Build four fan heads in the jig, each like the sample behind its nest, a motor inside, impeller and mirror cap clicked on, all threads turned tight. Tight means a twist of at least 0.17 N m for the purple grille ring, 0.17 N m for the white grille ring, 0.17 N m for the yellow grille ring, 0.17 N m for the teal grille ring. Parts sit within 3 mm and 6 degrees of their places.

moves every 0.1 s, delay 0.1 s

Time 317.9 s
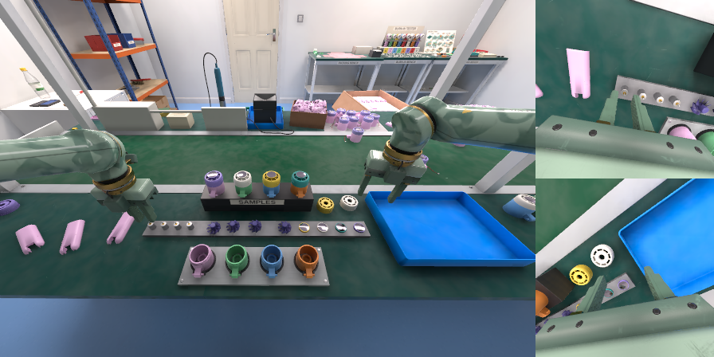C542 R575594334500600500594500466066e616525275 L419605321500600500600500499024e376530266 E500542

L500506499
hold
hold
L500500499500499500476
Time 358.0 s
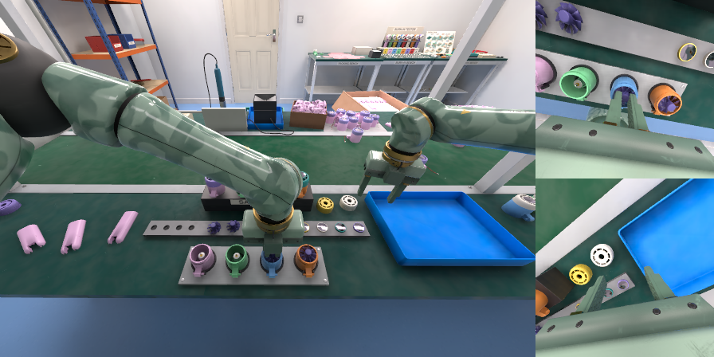C542 R575594334500600500594500466066e616525276 L504602298501600500600499500012e439514297 E500542

L499499500
L499499500500500500510
hold
hold
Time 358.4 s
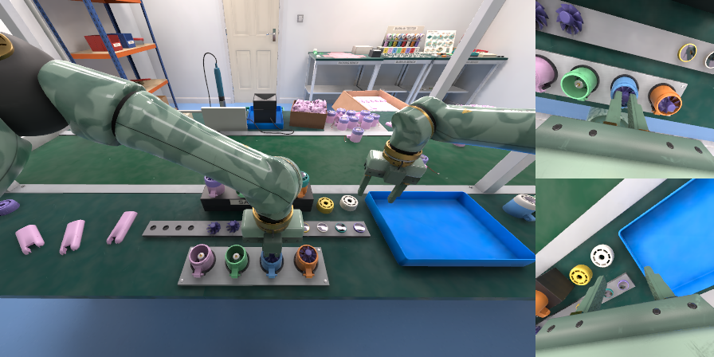C542 R575594334500600500594500466066e616525275 L503602297501600500600499500022e438514296 E500542

hold
L500498499
L500491499
L498483501
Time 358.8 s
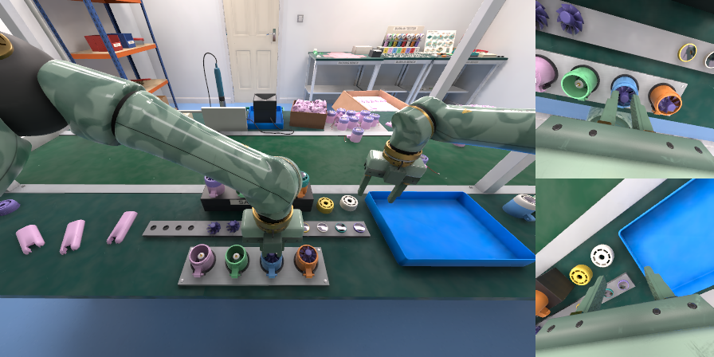C542 R575594334500600500594500466066e616525275 L503601297501600500600499500022e438513296 E500542

L491477507
L482478515
L473490524
L466503529500500501506
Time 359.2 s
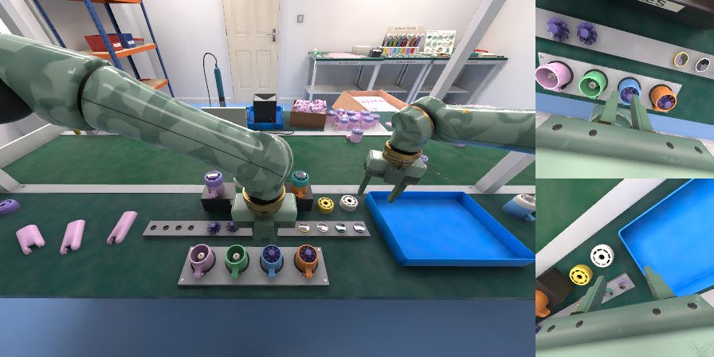C542 R575594334500600500594500466066e616525276 L497593303501600500600499500022e430510294 E500542

L463512531
L463513532
L466512529
L469512526501500500500
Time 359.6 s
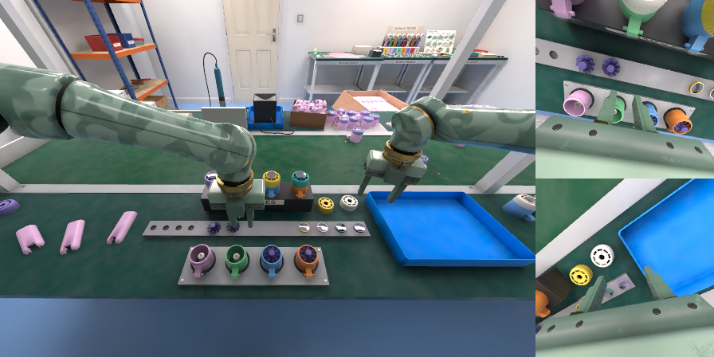C542 R575594334500600500594500466066e616525275 L482598316500600499600500500028e418516294 E500542

L480514517
L491514507
L498509502
hold
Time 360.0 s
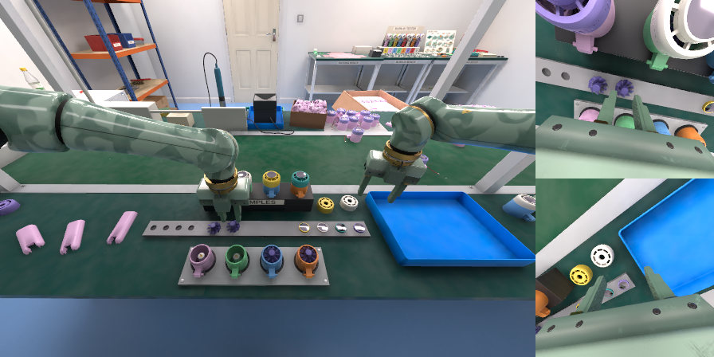C542 R575594334500600500594500466066e616525275 L476604321500600500600500500028e414521294 E500542

hold
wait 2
L500505499
L500511499
L500514500
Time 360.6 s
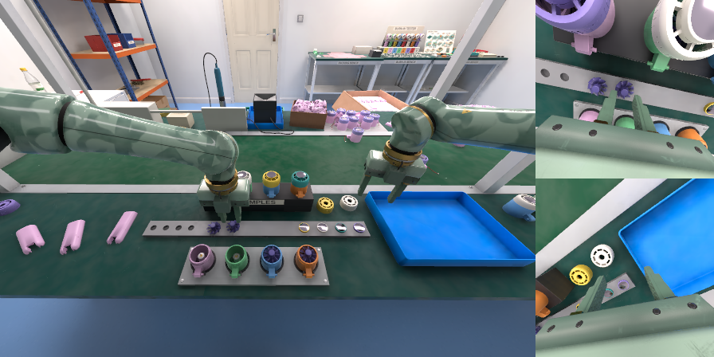C542 R575594334500600500594500466066e616525275 L476605321500600500600500500028e415522294 E500542

L500512500
hold
hold
L500499499
